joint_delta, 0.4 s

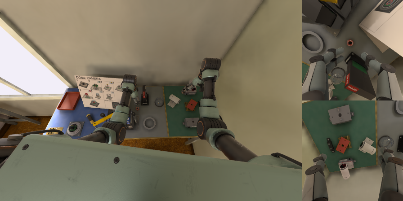R joints 33 0 82 0 -115 -90, 573 -240 261, 0 0 -100, 0 100 0, 126, tips 0 -75 146, 12 74 147, -12 74 147. L joints 21 -7 78 -8 -100 -136, 529 191 141, -1 2 -100, 73 68 1, 41, tips 0 29 146, 12 -28 146, -12 -29 147. Torso joints 945. Base. Camera 123 7 839, 51 6 -86, 12 -99 0

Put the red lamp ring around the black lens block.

R500500500501500500500 L497503350513658336500t500500500i500500500m500500500 B500500500
